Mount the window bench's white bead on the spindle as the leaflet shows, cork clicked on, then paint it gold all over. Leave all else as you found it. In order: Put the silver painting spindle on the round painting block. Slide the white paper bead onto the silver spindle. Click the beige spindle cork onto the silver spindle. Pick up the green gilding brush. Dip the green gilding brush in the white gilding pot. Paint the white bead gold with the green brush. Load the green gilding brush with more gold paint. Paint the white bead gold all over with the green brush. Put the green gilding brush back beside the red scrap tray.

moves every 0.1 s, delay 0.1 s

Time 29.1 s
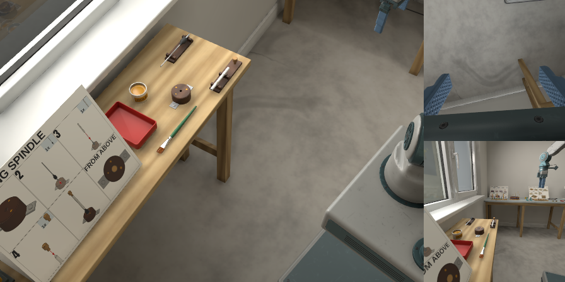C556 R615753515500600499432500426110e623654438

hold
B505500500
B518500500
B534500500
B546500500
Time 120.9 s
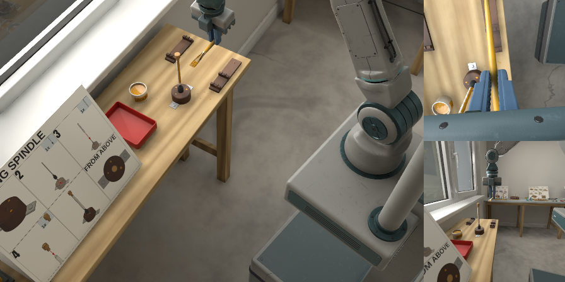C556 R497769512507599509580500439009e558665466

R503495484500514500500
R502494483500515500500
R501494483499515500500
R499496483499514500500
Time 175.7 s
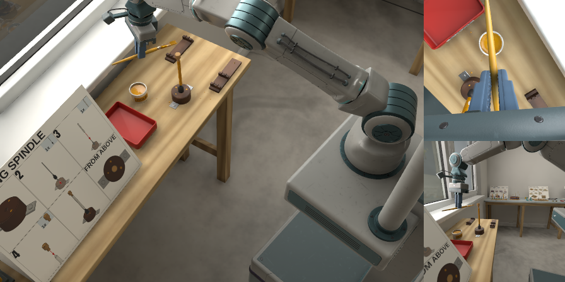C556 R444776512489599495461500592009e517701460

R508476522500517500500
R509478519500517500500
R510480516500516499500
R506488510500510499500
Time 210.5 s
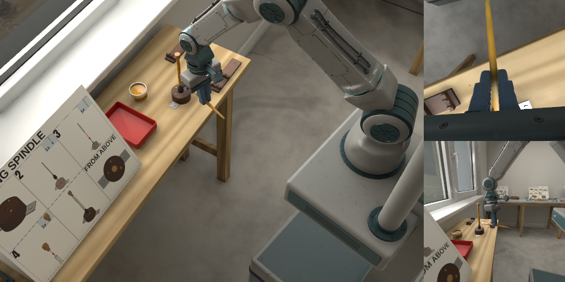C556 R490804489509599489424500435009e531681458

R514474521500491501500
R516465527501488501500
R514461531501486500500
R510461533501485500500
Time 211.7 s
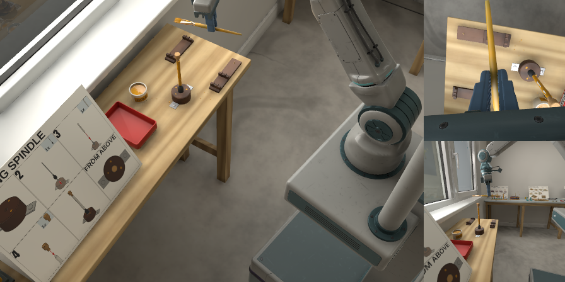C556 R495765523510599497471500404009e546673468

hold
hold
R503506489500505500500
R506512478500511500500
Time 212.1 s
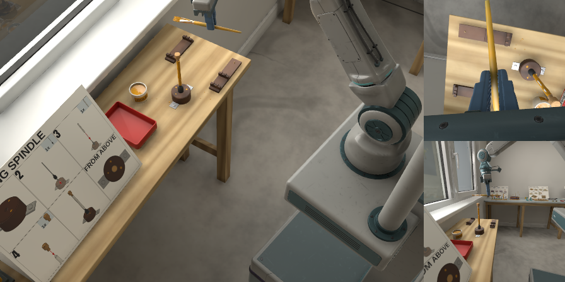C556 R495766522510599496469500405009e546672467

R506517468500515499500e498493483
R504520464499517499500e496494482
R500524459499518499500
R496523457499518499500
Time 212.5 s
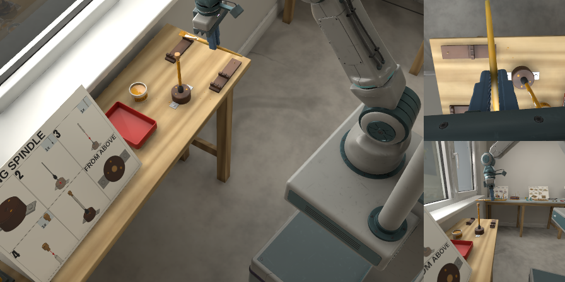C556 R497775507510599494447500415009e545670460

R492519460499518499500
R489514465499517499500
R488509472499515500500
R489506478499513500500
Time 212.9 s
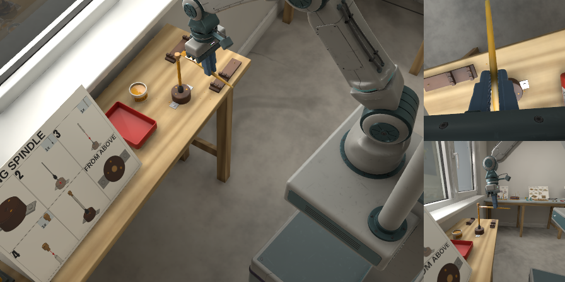C556 R492782491510599490428500431009e542670454

R493503487499508500500
R496501495
R497500498
R498500498
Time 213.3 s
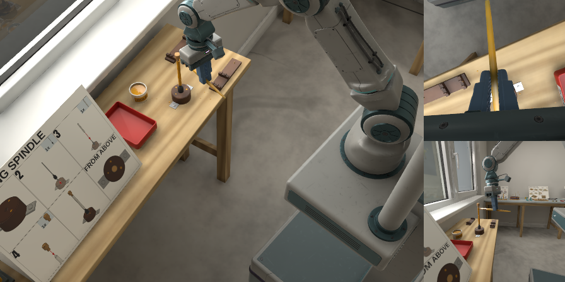C556 R490782488509599489423500436009e541670453

R498500498
R498500499
R498500499
R498500498
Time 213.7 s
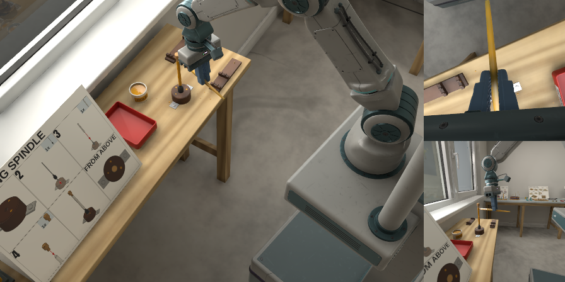C556 R489783487509599489423500436009e540671452

R498499498
hold
R499500499
R499501499
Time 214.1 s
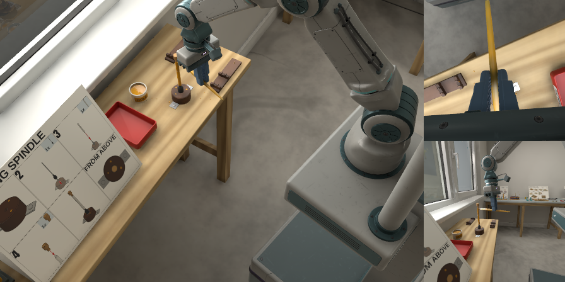C556 R488782486509599489423500436009e540671452

R499503499
R500505500
R500506500
R500505500
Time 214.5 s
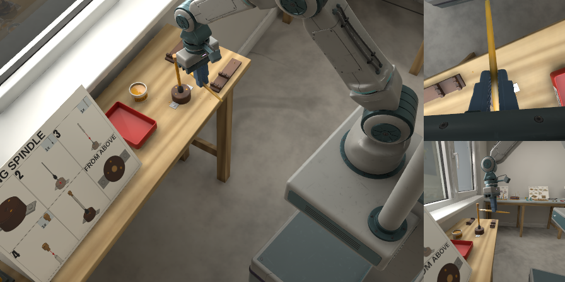C556 R488784486509599489423500436009e539672452

R501505500
R501506501
R500506501
R500506500
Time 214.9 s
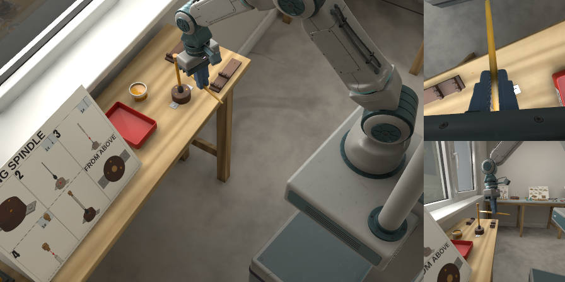C556 R488787486509599489423500436009e538673453

R501506500
R501506500
R500505500
R500505500
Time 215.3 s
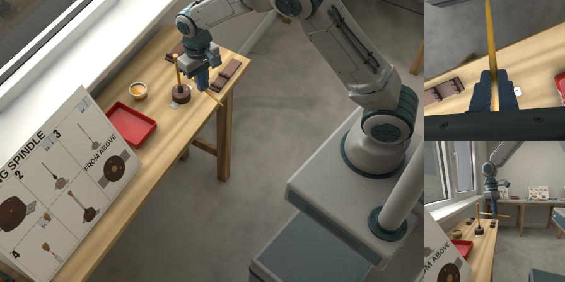C556 R488789486509599489423500436009e537674453

R500506500
R500506501
R500506501
R501505500
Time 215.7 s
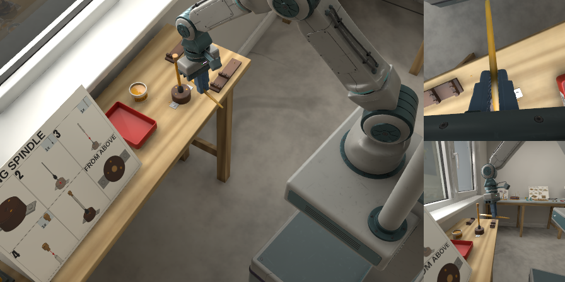C556 R488792487509599489423500436009e536675454

R501505500
R500506500
R500506500
R500506500
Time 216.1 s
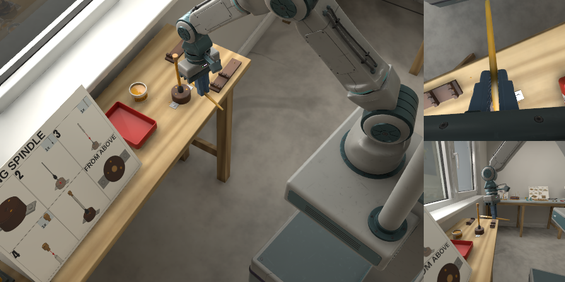C556 R489794486509599489423500436009e535676455

R500505500
R500505501
hold
R501501500
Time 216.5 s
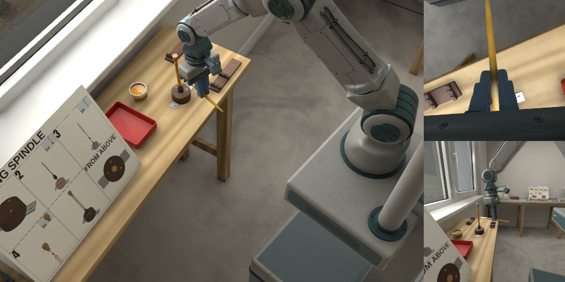C556 R489796487509599489423500436009e534677455

hold
R500500500
hold
R500498500
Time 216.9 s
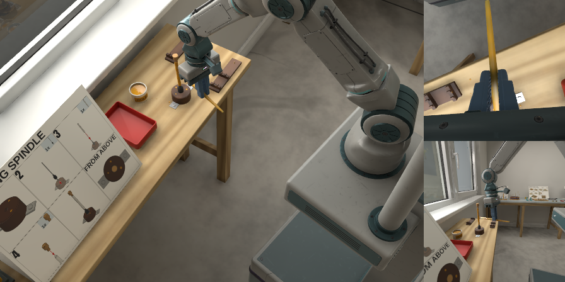C556 R489796487509599489423500436009e534677455

R500496500
R500494500
R500494500
R500494500
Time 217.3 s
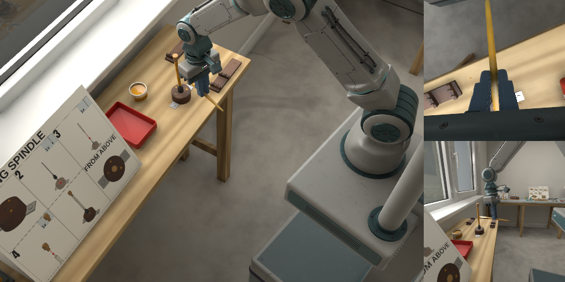C556 R489794487509599489423500436009e535676455

R500493500
R499493500
R499493499
R500494499
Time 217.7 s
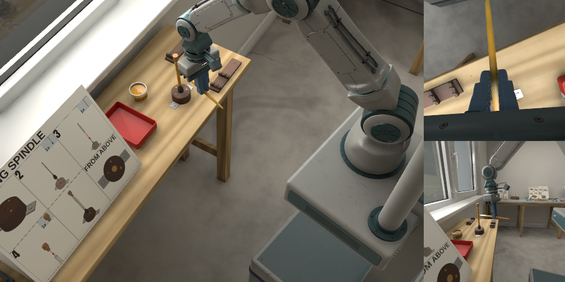C556 R488791486509599489423500436009e536675454

R501494500
R500494500
R500494500
R500493499
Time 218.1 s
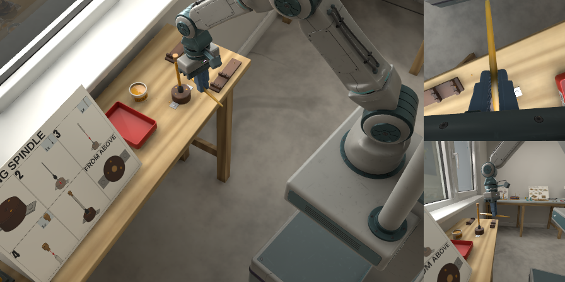C556 R488789486509599489423500436009e537673454

R500493499
R500493500
R500494500
R500494500
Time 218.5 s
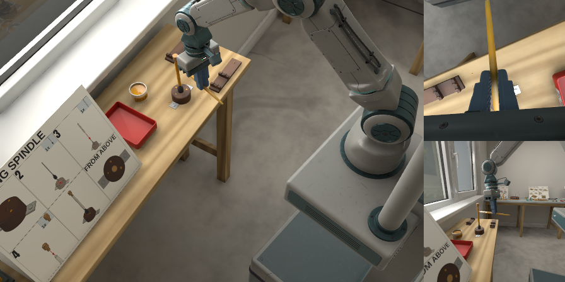C556 R488786486509599489423500436009e539672453

R499494500
R499494500
R500494500
R501496500
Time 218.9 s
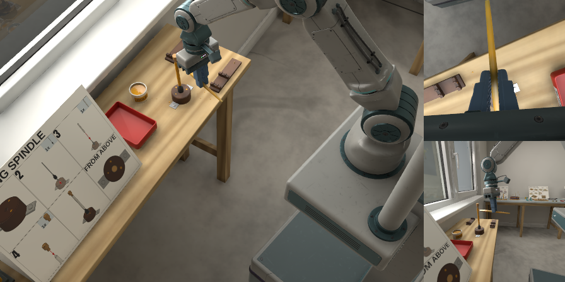C556 R488784486509599489423500436009e540671452

R501498501
R502500501
R502500502
R502500502
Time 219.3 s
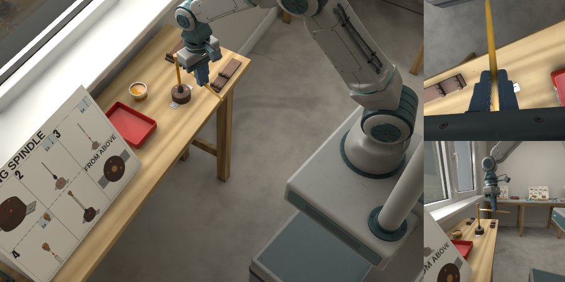C556 R489783487509599489423500436009e540671453

R502500502
R502500501
R502500501
R502500502
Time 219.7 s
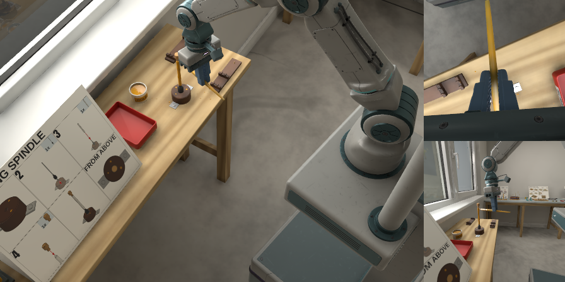C556 R489783487509599489423500436009e540671453

R503499504500499500500
R508496510500496500500
R513491519501492500500
R517484531501487501500
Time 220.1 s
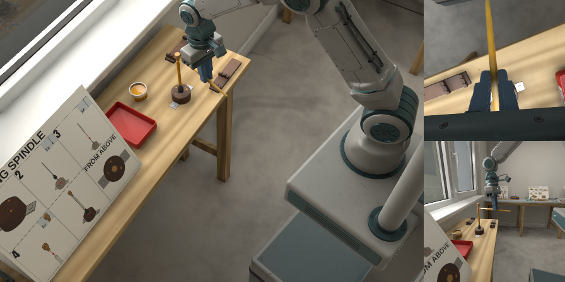C556 R493781492510599490427500432009e542670454

R517479540501483501500
R512477543501481500500
R506478542501480500500
R499480540501481501500
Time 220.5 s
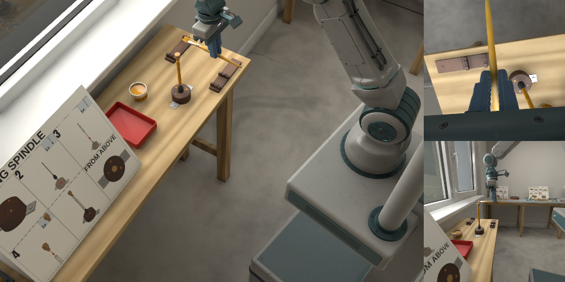C556 R498772509511599494448500414009e547669461

R495482537501482501500
R492486530501484501500
R492490521500487501500
R495494511500493500500
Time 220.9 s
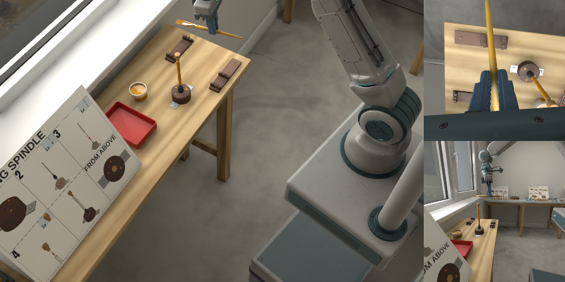C556 R495766522510599496470500405009e546672467

hold
hold
R500500500
R500500498500499501500
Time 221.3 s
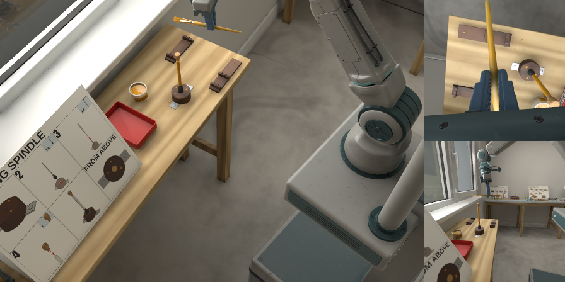C556 R495765523511599497472500404009e546673468

R498499486500492501500
R495497473500485501500
R492498465501481501500
R491502463500480501500
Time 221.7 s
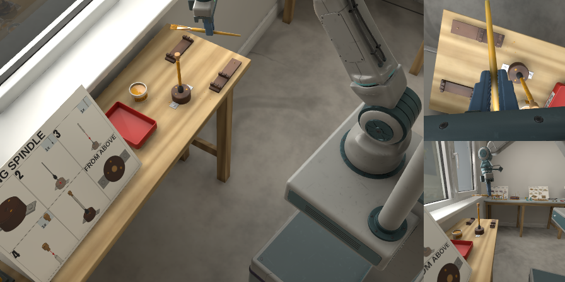C556 R493765513509600499490500400009e548669463

R489507463500481501500
R487511465500481501500e497497485
R486515466500481501500
R485520468500481500500
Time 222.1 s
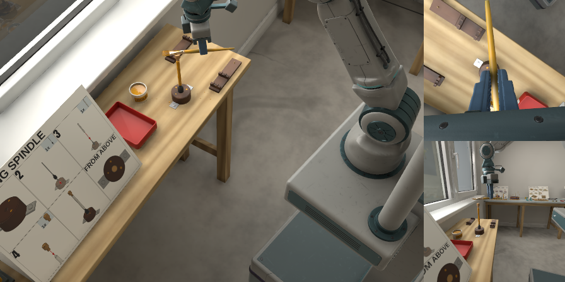C556 R487769498508600502519500402009e548667457

R485524471500480500500
R484527474500480500500
R484529476500481501500
R484532479500481501500
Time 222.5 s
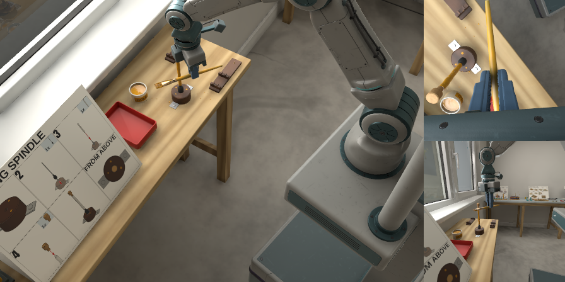C556 R481781487507600504547500412009e542671455

R484534481500481500500
R485535484500481500500
R486537487500481500500
R487539489500481501500
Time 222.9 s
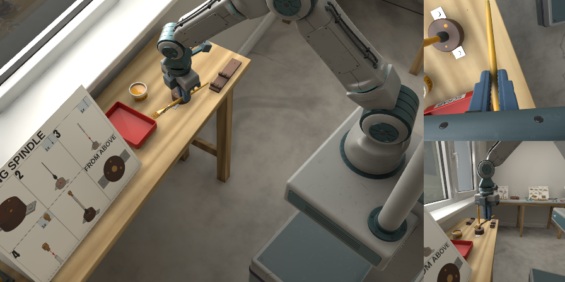C556 R474796480506600506570500428009e533678457

R489543491500481501500
R492546494500483500500
R496541497500490500500
R498532499
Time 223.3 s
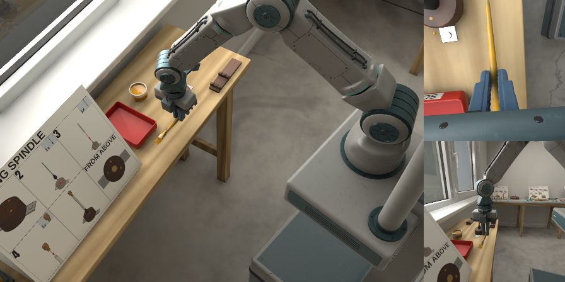C556 R470815477505600507584499446009e524690460

R500521500
R501513500
R501506500
hold
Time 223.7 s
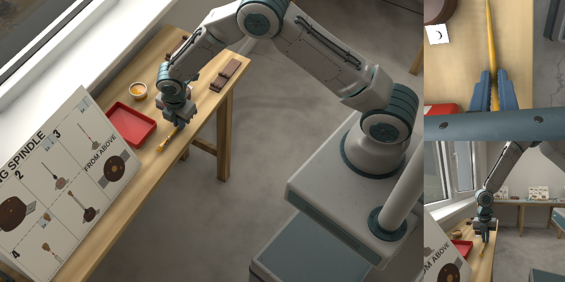C556 R471821477504600507584500446009e521694460

hold
R500500500500500500518
hold
hold
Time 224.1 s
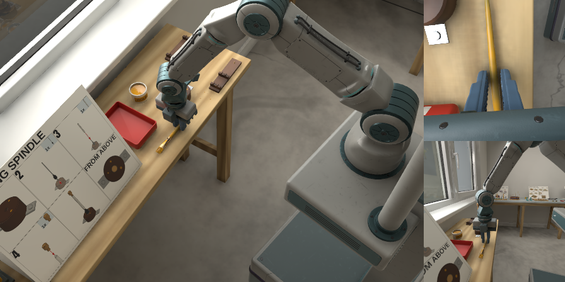C556 R471821477504600507584500446027e521694460

hold
R500492500
R501477500
R504463498500500500509
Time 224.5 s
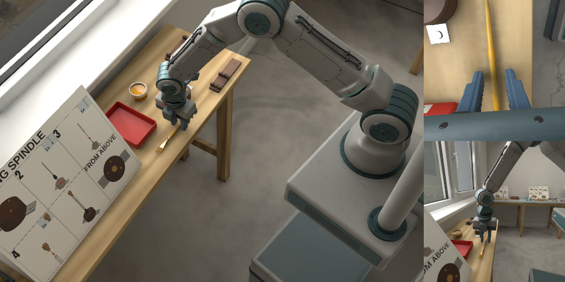C556 R471817477504600507584500446027e523691460

R509457495
R513456492500500500516
R516457490
R517459490500500500509
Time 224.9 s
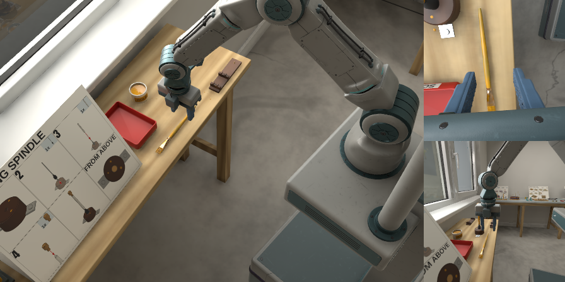C556 R476798474504600507584500446047e534677456

R515464491
R510475494
R505489497
hold
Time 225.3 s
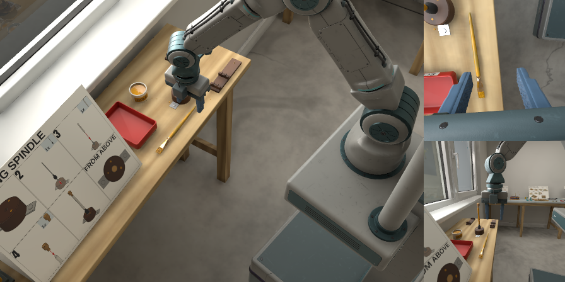C556 R480787471504600507584501446056e542670453

hold
hold
R517494497
R534489494
